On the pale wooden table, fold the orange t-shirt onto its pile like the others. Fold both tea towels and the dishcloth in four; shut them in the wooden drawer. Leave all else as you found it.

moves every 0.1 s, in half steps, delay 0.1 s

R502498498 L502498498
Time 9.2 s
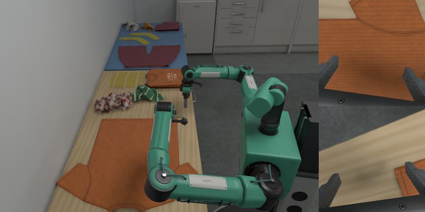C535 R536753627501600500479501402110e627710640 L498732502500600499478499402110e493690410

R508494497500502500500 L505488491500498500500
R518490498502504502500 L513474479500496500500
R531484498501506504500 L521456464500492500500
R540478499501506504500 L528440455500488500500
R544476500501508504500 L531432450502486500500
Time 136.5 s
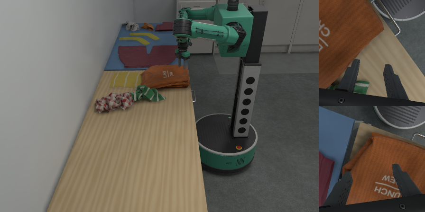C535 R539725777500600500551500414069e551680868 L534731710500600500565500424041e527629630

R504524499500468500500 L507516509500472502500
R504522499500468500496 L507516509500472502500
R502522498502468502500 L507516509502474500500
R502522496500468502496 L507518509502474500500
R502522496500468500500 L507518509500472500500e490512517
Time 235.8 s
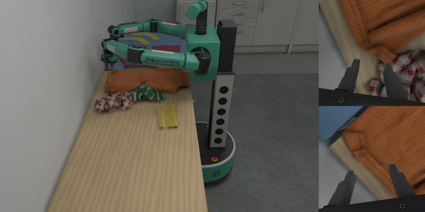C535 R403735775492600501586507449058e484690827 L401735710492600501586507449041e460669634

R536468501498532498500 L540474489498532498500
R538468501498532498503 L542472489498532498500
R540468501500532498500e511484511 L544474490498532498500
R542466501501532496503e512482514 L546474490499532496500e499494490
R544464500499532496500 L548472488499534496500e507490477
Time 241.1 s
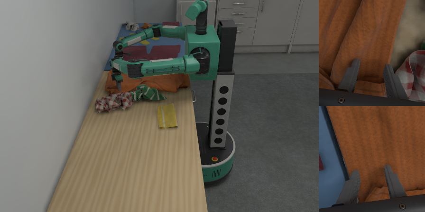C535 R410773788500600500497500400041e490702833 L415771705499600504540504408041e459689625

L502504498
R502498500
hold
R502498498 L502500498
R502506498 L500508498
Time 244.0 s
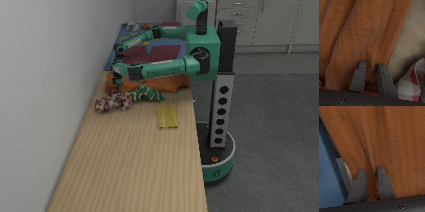C535 R409777786499600500497500400020e490705831 L415777706497600506540507408019e459693624

R501504490
R503504492500500498495 L500504500502500500495
R503504490
R501504490500500500497 L502504498500500500497
R501504490
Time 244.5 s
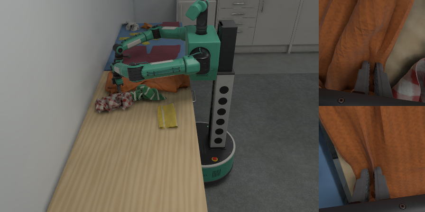C535 R409777784500600501497501400005e489705830 L415777706497600506540507408003e459693624

L502504498500500500495
R503504494
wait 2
R502502496
hold
R502504496498500500495
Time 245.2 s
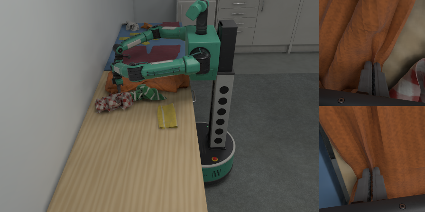C535 R409777784499600501497501400004e488705830 L415777706497600506540507409002e459693624

hold
hold
L502506498
hold
L502504498
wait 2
R502494496
R503484492
R502470486504500501500
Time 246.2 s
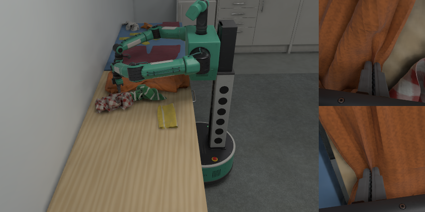C535 R409777783500600500497500400003e489705830 L415777706497600506540507409002e459693624

R503462478508498499500
R502464472510498499500
R502468470512498500500
R504472466512498500500
R505478464514498500500
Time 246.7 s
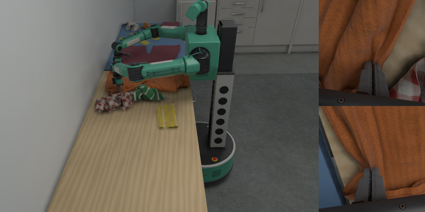C535 R410768777500600508498508400003e485702827 L415777706497600506540507409002e459693624

R503484460514498500500
R503490458514498500500
R503496458514498500500
R503500460516498500500e473492458
R503508462516498500500e473494456
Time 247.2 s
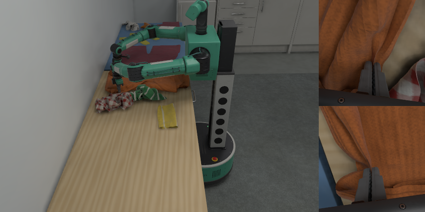C535 R410766767500598521500521402003e479700819 L415777706497600506540507409002e459693624

R503514464516498500500
R504524468516498500500
R503528474516498500500
R502526484514498500500
R501518492510498499500
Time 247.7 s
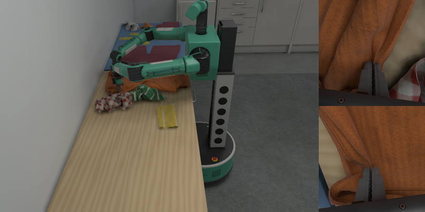C535 R410771759499594535502535406003e472700808 L415777705497600506540507409002e459693624

hold
hold
hold
R500496498496500501513 L502502498500500500513
R501494496492500501528 L502498498498500500528
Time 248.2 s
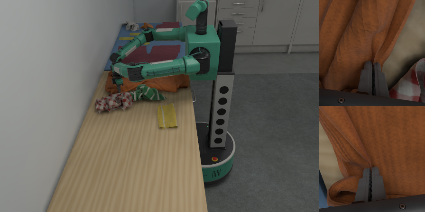C535 R410773758499593537503537407003e471701805 L415777705497600506540507409002e459693624

R500492498490500501500 L504494497
R502492498490500501500 L504494497498502500500
R502494498
L502496500
hold
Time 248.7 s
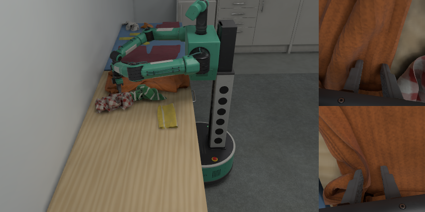C535 R410772758499595531502531405031e473701808 L415776705498600505539505408030e459692624

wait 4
R504500501 L502498500
hold
hold
hold
R502486498494500499503 L502486498498498500503
R502474498488502498506 L502470498496496499506
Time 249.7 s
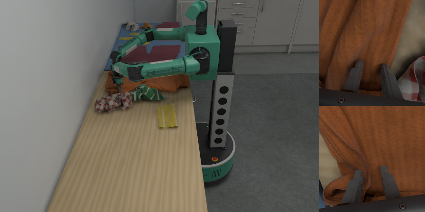C535 R410772758499595531502531405031e473702809 L415776705498600505539505408030e459692624

R502460500482504500500 L502454498496496498500
R504452502478506499505 L500446498496494498504
R503446506476506499500e516484532 L497444496494492497500
R503448510478504501503 L499448496494494497500
R501450522482502500500 L497452494498496500500
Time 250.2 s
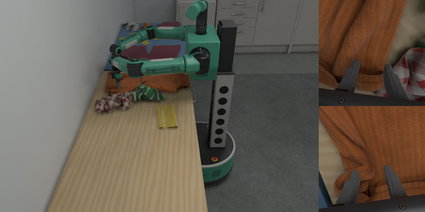C535 R411762758501599514499514401042e477699816 L415765705499600501544501410040e459686625

R500456534488502498500 L497460494500496500500
R497462540494502501500 L495468493500496500500
R496468544494500501505 L495474493
R496470548 L495478493500498500500
R496472546496500499500 L497480494500498500500
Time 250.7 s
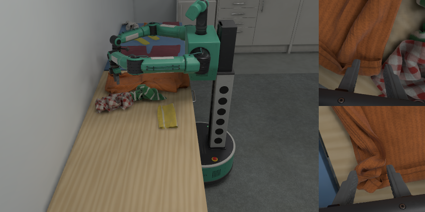C535 R410751768500600503497503400050e482695825 L413755704500600500547500412040e459681624

R495478536496500499500 L499484494500498500500
R497486526 L499488496
R500492512
R502496500500500500500
hold
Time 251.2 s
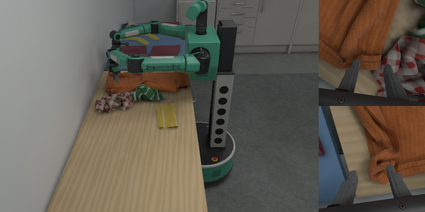C535 R408747777501600500498500400050e485694829 L412752703500600500548500412040e459680624

hold
hold
hold
L502498496
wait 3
R497508492e493496491 L497510496500498500500
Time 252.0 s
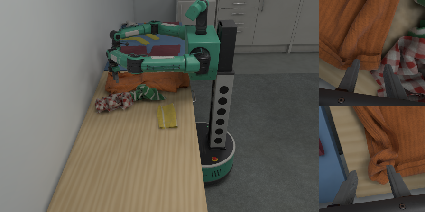C535 R408747776501600500497500400050e485694829 L412752703500600500548500412040e459680624

R490518485500500502496e488504484 L491522493500496500496
R483528476e479514473 L487534492500494500500
R480536471500500500496 L483540492500494500494
R478540467 L481544491502492500500
R478540469 L481542491502492502500
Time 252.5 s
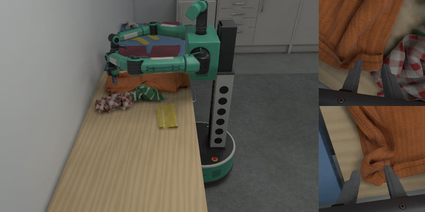C535 R405753772500600500498500400042e482696824 L409759701500600499551499414033e459684625

R483530476 L487532490500494502500
R490520483 L493522493
L496510498500498500500
R501500496
hold
